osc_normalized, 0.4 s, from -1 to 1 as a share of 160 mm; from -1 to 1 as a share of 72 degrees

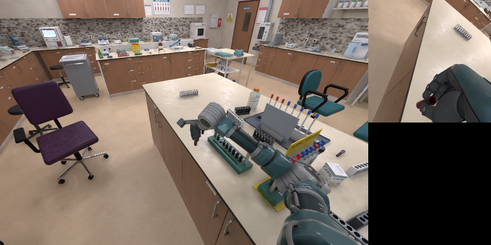R 561 -341 188, 0 0 -100, 97 -26 0, 6, tips 17 38 124, 22 59 124, 4 59 121, -13 68 122, -28 71 109. Base. Head -29 35. Camera 132 -48 657, 71 -39 -58, -48 -88 0

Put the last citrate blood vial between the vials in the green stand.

[0.000, 0.000, 0.000, 0.000, 0.000, 0.000, 1.00, 0.000, 0.000, 0.000, 0.000, 0.000, 0.000, 0.000, 0.000, 0.000, 0.000, 0.000, 0.000, 0.000, 0.000, 0.000, 0.179, 0.001, -0.012, 0.000, 0.000]
